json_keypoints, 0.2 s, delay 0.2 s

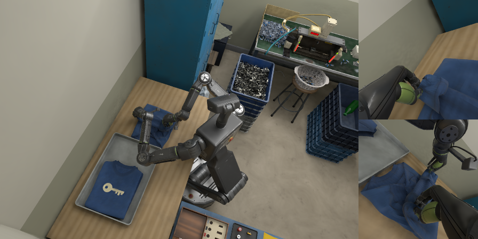R 360 125 892, 2 -3 -100, 88 47 0, 0, tips 17 45 122, 22 61 126, 4 57 125, -13 52 121, -28 54 109. L 564 225 894, 16 -2 -99, -98 12 -16, 0, tips 16 -44 122, 19 -59 126, 4 -58 126, -13 -52 121, -27 -53 109. Base. Camera -290 823 2490, 33 -42 -84, -69 -72 9
{"right": {"points": [357.6, 128.6, 1012.3, 350.8, 120.2, 892.3, 368.5, 129.6, 892.3], "thumb": [16.9, 45.0, 121.7], "index": [21.7, 60.5, 126.0], "middle": [4.2, 57.2, 124.6], "ring": [-12.7, 52.4, 121.4], "little": [-28.0, 54.4, 109.5]}, "left": {"points": [544.3, 227.2, 1012.2, 554.0, 226.3, 892.2, 573.6, 224.0, 895.5], "thumb": [15.8, -44.3, 121.7], "index": [19.2, -59.5, 125.7], "middle": [4.2, -58.0, 125.6], "ring": [-12.6, -52.1, 121.5], "little": [-27.2, -53.4, 109.0]}, "base": [0.0, 0.0, 0.000]}

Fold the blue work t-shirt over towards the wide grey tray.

{"right": {"points": [344.5, 148.7, 992.7, 342.5, 131.5, 873.6, 360.2, 140.9, 873.6], "thumb": [19.2, 68.8, 109.3], "index": [20.3, 40.8, 118.2], "middle": [4.6, 49.0, 120.8], "ring": [-12.7, 52.9, 121.3], "little": [-27.8, 55.3, 109.5]}, "left": {"points": [526.6, 245.2, 993.0, 541.4, 243.1, 873.5, 560.9, 240.8, 877.6], "thumb": [18.8, -69.1, 108.5], "index": [19.6, -39.3, 117.5], "middle": [4.6, -48.2, 121.2], "ring": [-12.5, -52.9, 121.9], "little": [-27.1, -53.4, 109.0]}, "base": [0.0, -0.1, 0.000]}
